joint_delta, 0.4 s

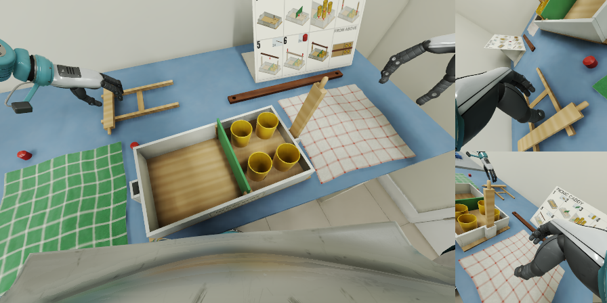R joints 110 89 -96 92 126 -72 -28, 430 -427 203, -19 29 -94, 82 57 0, 70, tips 15 4 124, 21 89 125, 4 90 125. L joints 114 59 -127 84 -37 37 97, 565 320 91, 24 -1 -97, -32 94 -9, 46, tips 15 -16 124, 21 -77 126, 4 -77 126. Torso joints 274. Base. Camera 146 -5 489, 47 -4 -88, -8 -100 0

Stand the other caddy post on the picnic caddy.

R499499499500500501499501t500500500i500500500m500499500 L392473556384507528356501t500500500i500500500m500500500 T501 B500500500
